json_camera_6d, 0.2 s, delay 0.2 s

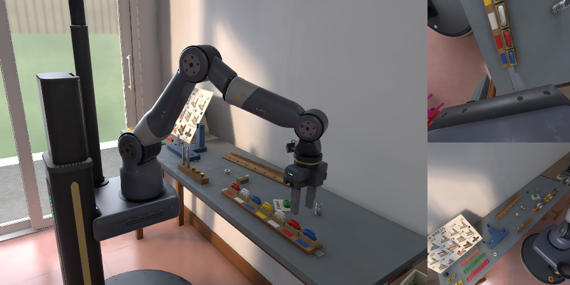R 234 169 859, -1 95 32, 84 -17 52, 45. Base. Camera 570, 2 -95 -32
{"arm": {"position": [0.234, 0.169, 0.859], "rotation": [-0.547, -0.277, 0.790, 0.837, -0.166, 0.521], "gripper": 0.045}, "base": [0.000, 0.000, 0.000]}

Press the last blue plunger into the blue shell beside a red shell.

{"arm": {"position": [0.222, 0.164, 0.849], "rotation": [-0.546, -0.279, 0.790, 0.837, -0.163, 0.522], "gripper": 0.050}, "base": [0.000, 0.000, 0.000]}
